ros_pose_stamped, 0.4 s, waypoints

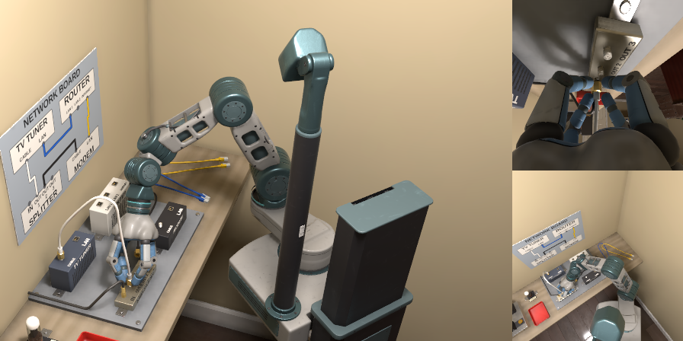R 190 451 64, -45 37 -81, -89 -19 41, 27, tips 0 -23 158, 23 0 158, 0 23 157, -23 0 157. Base. Camera -909 912 1312, 64 -47 -61, -55 -83 7
pose: {position: {x: 0.1901, y: 0.4506, z: 0.0642}, orientation: {x: 0.707, y: -0.637, z: -0.308, w: 0.014}}
gripper: {position: 0.0269}
thumb: {thumb_x: 0.0000, thumb_y: -0.0230, thumb_z: 0.1576}
index: {index_x: 0.0229, index_y: 0.0000, index_z: 0.1575}
middle: {middle_x: 0.0000, middle_y: 0.0229, middle_z: 0.1573}
ring: {ring_x: -0.0229, ring_y: 0.0000, ring_z: 0.1573}
base: {forward: 0.0000, left: 0.0000, turn_left: 0.000}

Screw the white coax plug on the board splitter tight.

pose: {position: {x: 0.1908, y: 0.4516, z: 0.0627}, orientation: {x: 0.701, y: -0.643, z: -0.308, w: 0.013}}
gripper: {position: 0.0177}
thumb: {thumb_x: 0.0000, thumb_y: -0.0180, thumb_z: 0.1576}
index: {index_x: 0.0179, index_y: 0.0000, index_z: 0.1575}
middle: {middle_x: 0.0000, middle_y: 0.0179, middle_z: 0.1573}
ring: {ring_x: -0.0180, ring_y: 0.0000, ring_z: 0.1573}
